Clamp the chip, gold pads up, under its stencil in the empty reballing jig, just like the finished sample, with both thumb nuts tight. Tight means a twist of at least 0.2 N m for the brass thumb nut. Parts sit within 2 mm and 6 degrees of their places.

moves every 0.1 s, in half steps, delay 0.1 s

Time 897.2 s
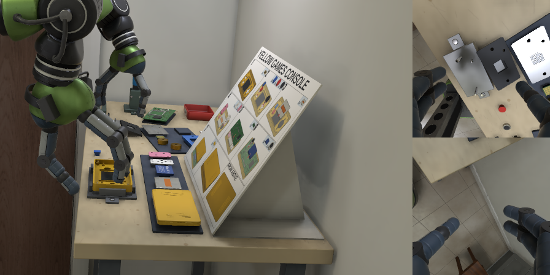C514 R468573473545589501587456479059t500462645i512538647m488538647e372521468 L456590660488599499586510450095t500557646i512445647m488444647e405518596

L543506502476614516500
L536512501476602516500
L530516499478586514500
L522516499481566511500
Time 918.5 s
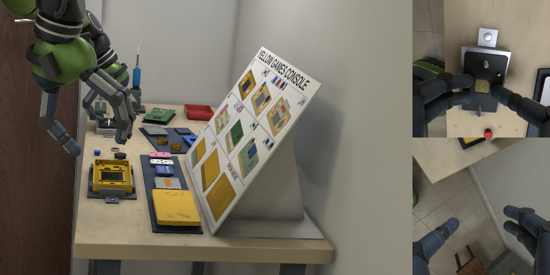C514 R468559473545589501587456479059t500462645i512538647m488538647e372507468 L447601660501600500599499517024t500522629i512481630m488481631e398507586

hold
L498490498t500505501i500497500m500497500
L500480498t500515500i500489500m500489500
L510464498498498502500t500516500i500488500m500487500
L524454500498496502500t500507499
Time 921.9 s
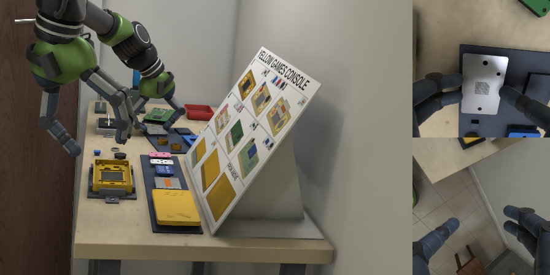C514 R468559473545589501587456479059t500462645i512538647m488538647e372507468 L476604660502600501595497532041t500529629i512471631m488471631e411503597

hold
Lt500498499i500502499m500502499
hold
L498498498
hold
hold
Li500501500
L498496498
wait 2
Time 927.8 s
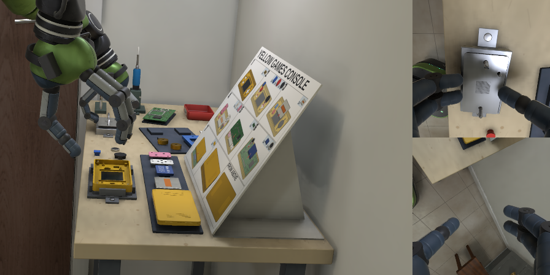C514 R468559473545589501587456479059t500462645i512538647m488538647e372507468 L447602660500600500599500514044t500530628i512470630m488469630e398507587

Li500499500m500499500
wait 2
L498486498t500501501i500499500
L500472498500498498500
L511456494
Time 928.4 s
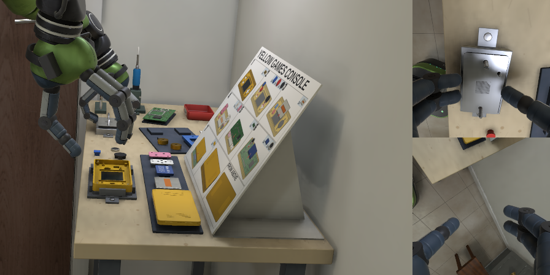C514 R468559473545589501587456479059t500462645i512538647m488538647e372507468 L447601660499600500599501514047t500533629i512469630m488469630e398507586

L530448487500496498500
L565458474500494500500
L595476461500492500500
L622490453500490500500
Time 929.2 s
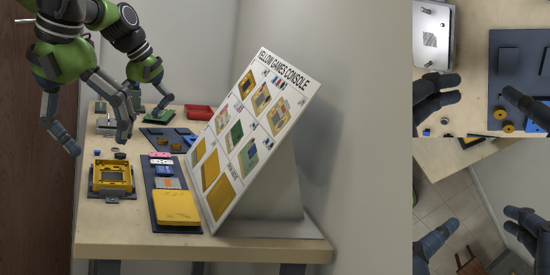C514 R468559473545589501587456479059t500462645i512538647m488538647e372507468 L474594650499600500597501523048t500533629i512468630m488469630e404506587

L632498448500488498500
L616498454500488498500
L599498459
L574496468500494498500
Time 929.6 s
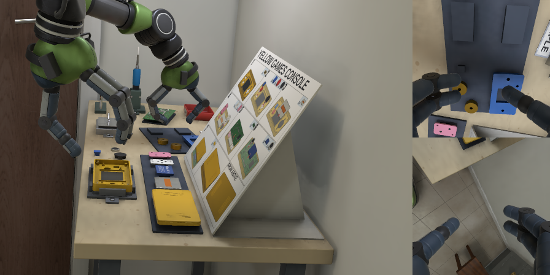C514 R468559473545589501587456479059t500462645i512538647m488538647e372507468 L494594643499600500596501529048t500533629i512468630m488469630e414504591

L553496478500496498500
L530496485
hold
hold
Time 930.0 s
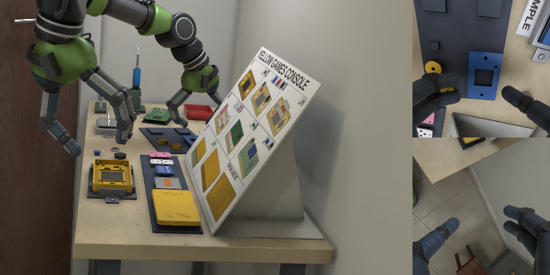C514 R468559473545589501587456479059t500462645i512538647m488538647e372507468 L503594639500600500595500531048t500533629i512468630m488469630e419502592

hold
hold
L498508500
L498516500
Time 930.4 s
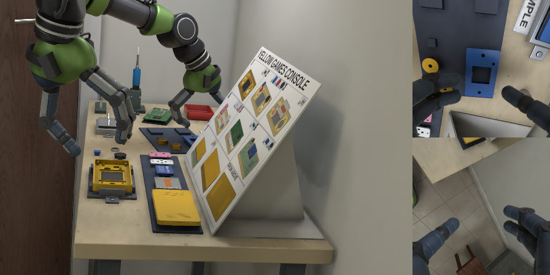C514 R468559473545589501587456479059t500462645i512538647m488538647e372507468 L503594639500600500595500531048t500533629i512468630m488469630e419502592

L498526500502500500500
L498532498
L498532498
L496528499
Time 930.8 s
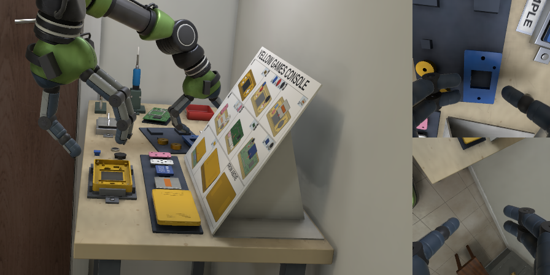C514 R468559473545589501587456479059t500462645i512538647m488538647e372507468 L503599639500600500595500531048t500533629i512468630m488469630e422501594

L498524498
L498520498
hold
hold
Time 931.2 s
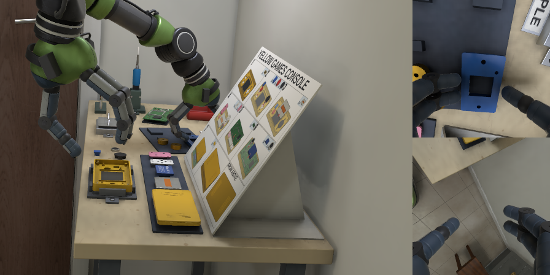C514 R468559473545589501587456479059t500462645i512538647m488538647e372507468 L503603639500600500595500531048t500533629i512468630m488469630e424500595

L498500500
Lt500496500i500504500m500504500
Lt500495500i500505500m500505500
Lt500495500
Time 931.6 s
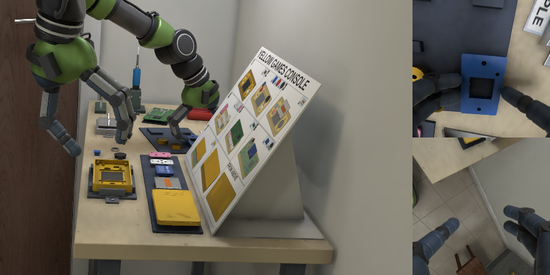C514 R468559473545589501587456479059t500462645i512538647m488538647e372507468 L503603639500600500595500531043t500531629i512470630m488470630e424500595

Lt500499500i500501500m500501500
L498500498t500498499i500501500m500501500
hold
Lt500496499i500503500m500503500
Lm500503499
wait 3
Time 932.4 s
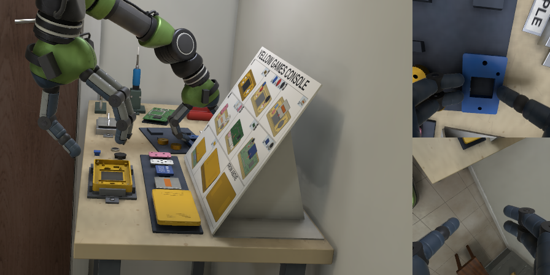C514 R468559473545589501587456479059t500462645i512538647m488538647e372507468 L503603639500600501595500531038t500527628i512472631m488472630e424500595

L498498498
L498486498
L496472499
L484454504t500496499i500503499m500504500
L465444511498502500500i500503499
L431454523498506500500
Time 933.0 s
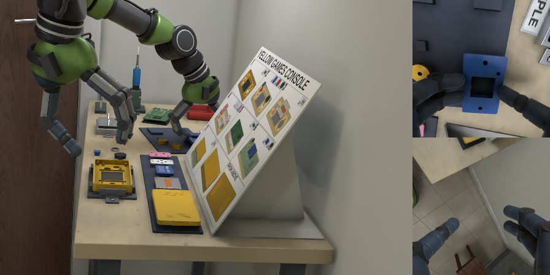C514 R468559473545589501587456479059t500462645i512538647m488538647e372507468 L502599639500600500595500531038t500527629i512472631m488472631e419502593

L398472536500508500500m500504499
L375490543500510500500
L364500549500512500500
L360502550500512500500
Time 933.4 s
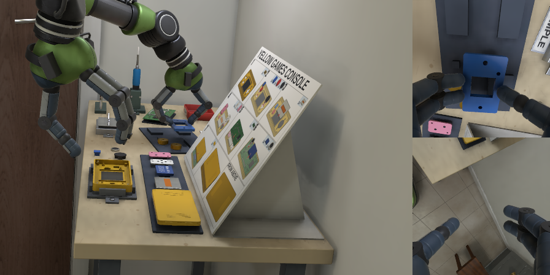C514 R468559473545589501587456479059t500462645i512538647m488538647e372507468 L487594645500600500596500527038t500527629i512472631m488473631e407505588

L358504550500514500500
L362502549500512500500
L366502547500512500500
L381502542500510500500
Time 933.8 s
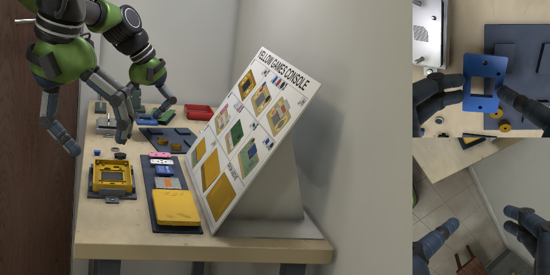C514 R468559473545589501587456479059t500462645i512538647m488538647e372507468 L465595653500600499598500521038t500527629i512472631m488473631e399507585

L398502536500508500500
L423502526500506500500
L444500519500506502500
L467500511
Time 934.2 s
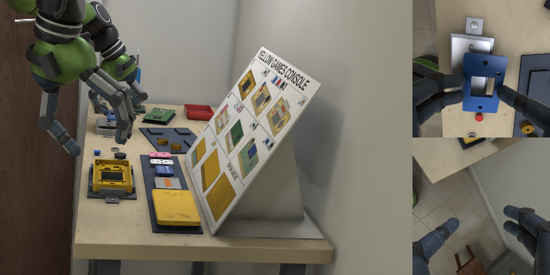C514 R468559473545589501587456479059t500462645i512538647m488538647e372507468 L450596658501600499599499516038t500527629i512472631m488473631e397507584

hold
L492498501
hold
hold
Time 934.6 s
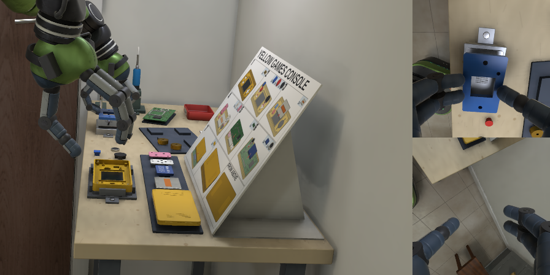C514 R468559473545589501587456479059t500462645i512538647m488538647e372507468 L447596660500600499599500515038t500527629i512472631m488473631e397507584

hold
L498500500
L498502500502500500500
L498504502
L498506500
L498508500
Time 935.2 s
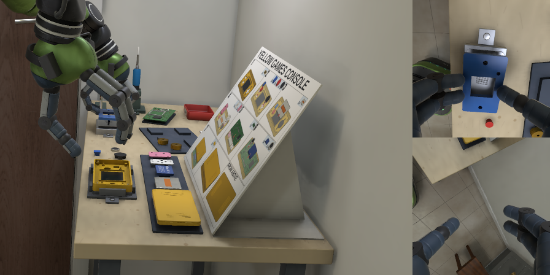C514 R468559473545589501587456479059t500462645i512538647m488538647e372507468 L447596660500600500599500515038t500527629i512472631m488473631e397507585

L498510498
L498510498
L498510498
L498508500
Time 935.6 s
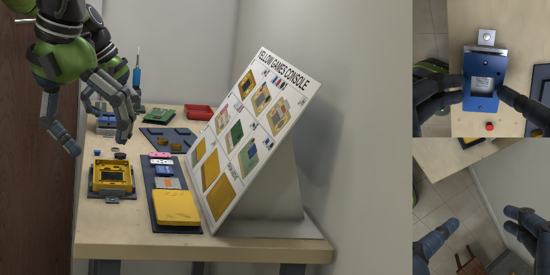C514 R468559473545589501587456479059t500462645i512538647m488538647e372507468 L447598660500600500599500515038t500527629i512472631m488473631e397507585

L498510500
hold
L498504498
hold
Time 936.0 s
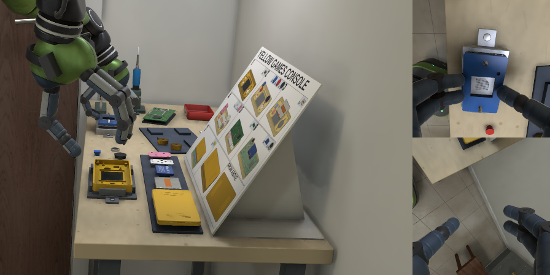C514 R468559473545589501587456479059t500462645i512538647m488538647e372507468 L447600660500600500599500515038t500527629i512472631m488473631e398507586

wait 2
Lt500498499i500502500m500502499
Lt500499500i500501500m500501500
Lt500502500i500498500m500498500
Lt500503500i500497500m500497500
Lt500505500i500495500m500495500
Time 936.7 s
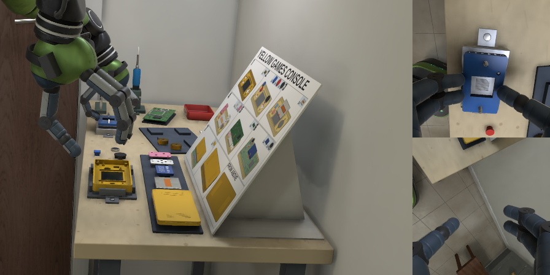C514 R468559473545589501587456479059t500462645i512538647m488538647e372507468 L447600660500600500599500515039t500528629i512472631m488472631e398507586

Li500497500
L498498500
hold
hold
hold
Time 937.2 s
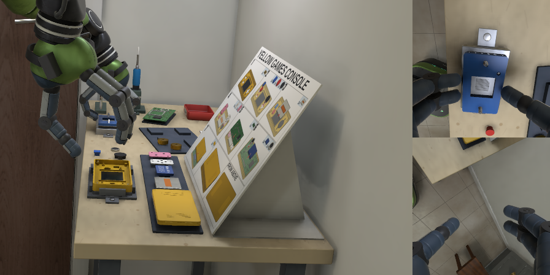C514 R468559473545589501587456479059t500462645i512538647m488538647e372507468 L447600660500600500599500515047t500532629i512468631m488468631e398507586

L498486498
L500474498
L507454493
L520444483
L547450463
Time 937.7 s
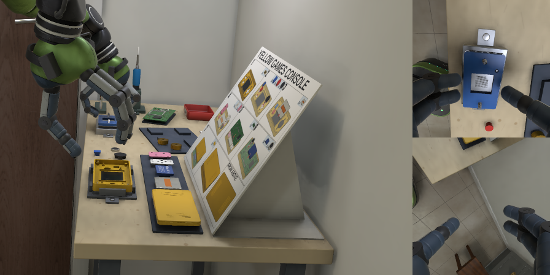C514 R468559473545589501587456479059t500462645i512538647m488538647e372507468 L448596660500600500599500515047t500532629i512468631m488468631e397507583

L574466444
L596482429
L607490421
L611494420
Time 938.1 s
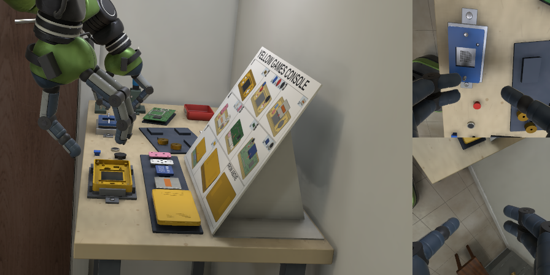C514 R468559473545589501587456479059t500462645i512538647m488538647e372507468 L459591651499600500599501515047t500532629i512468631m488468631e397507580

L606496423
L595498431
L578498442
L560498454
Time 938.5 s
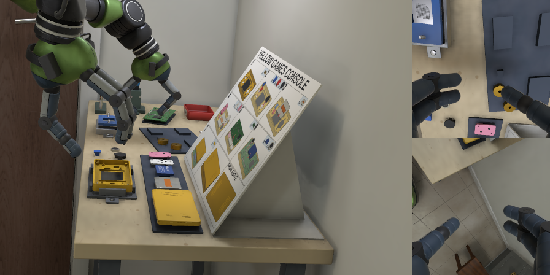C514 R468559473545589501587456479059t500462645i512538647m488538647e372507468 L476590640499600501599501515047t500532629i512468631m488468631e399507581

L542498467
L525498480498500498500
hold
hold
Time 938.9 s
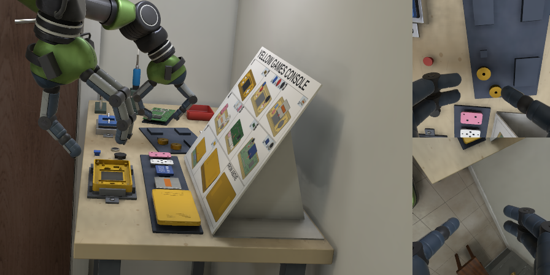C514 R468559473545589501587456479059t500462645i512538647m488538647e372507468 L483590635500600500599500515047t500532629i512468631m488468631e401507582

hold
L498498498
hold
Lt500501501
Lt500506506i500495505m500495505
Lt500519514i500482513m500482513
Lt500533515i500468515m500469515
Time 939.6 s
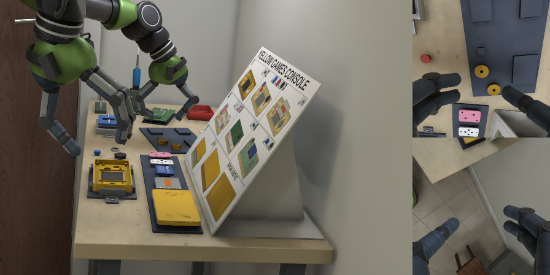C514 R468559473545589501587456479059t500462645i512538647m488538647e372507468 L483590635500600500599500515055t500537633i512465634m488464635e401507582

Lt500531510i500466509m500467509
Li500478503
Lt500511500i500490500m500490500
Lt500505499
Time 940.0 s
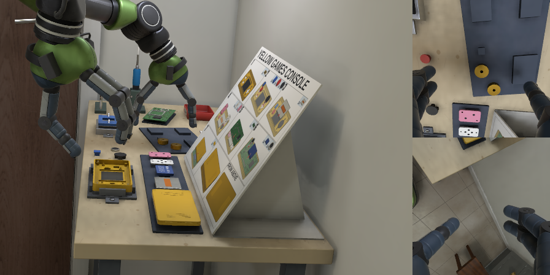C514 R468559473545589501587456479059t500462645i512538647m488538647e372507468 L483590635500600500599500515126t500571646i512427647m488428647e401507582

hold
Lt500497500i500504500m500505500
L498502500t500488500i500512500m500512500
L498508500t500488500i500511500m500511500
L500512500t500490499i500511499m500510499
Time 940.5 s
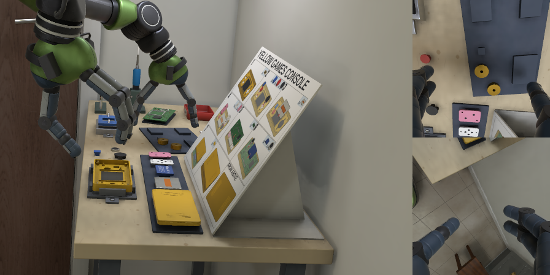C514 R468559473545589501587456479059t500462645i512538647m488538647e372507468 L483590635500600500599500515115t500567646i512435647m488435647e401507582

L500514500502500500500t500490499i500511499m500511499
L500514498t500489500i500511500m500511500
L500514500t500488500i500512500m500512500
L500514500t500488500i500513500m500513500
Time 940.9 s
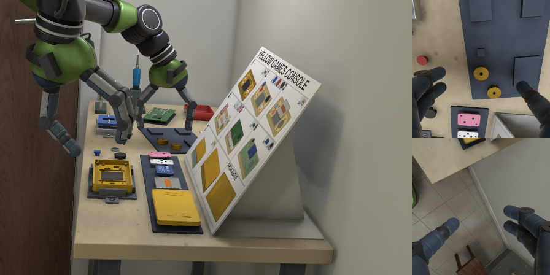C514 R468559473545589501587456479059t500462645i512538647m488538647e372507468 L483593635500600500599500515088t500553645i512448646m488448647e402507583

L500514500t500488500i500512500m500512500
L500512500t500488500i500512500m500512500
L498514500t500488500i500512500m500512500
L498518498t500488500i500512500m500512500
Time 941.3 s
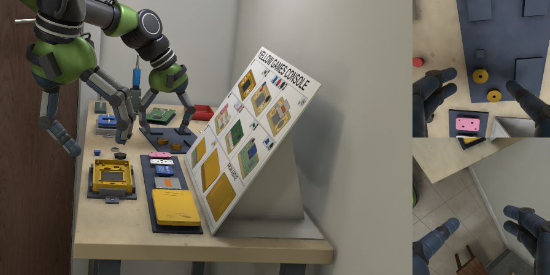C514 R468559473545589501587456479059t500462645i512538647m488538647e372507468 L484595635500600500599500515058t500538646i512463647m488463647e403507583

L498522498t500488500i500512500m500512500
L498526498t500497500i500502500m500502500
L498524500t500494498i500505499m500505499
L498518498t500499500i500501500m500501500
